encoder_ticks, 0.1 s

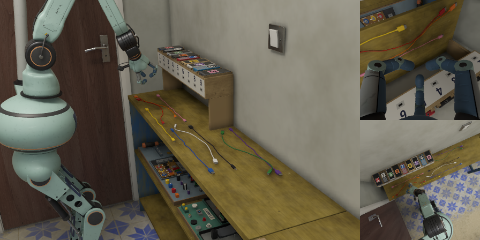R joints 5 18 132 -79 -23 39, 444 57 927, 44 34 -83, 63 55 55, 26, tips 0 -21 133, 18 10 132, -18 10 132. Torso joints 277. Base. Camera -193 -1725 1460, 38 85 -37, 90 -43 -5
2100,2253,3555,1144,1785,2492,26,0,-21,133,18,10,132,-18,10,132,277,0,0,2048

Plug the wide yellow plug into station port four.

2127,2318,3508,1020,1737,2653,26,0,-20,132,19,10,132,-19,10,132,277,0,0,2048
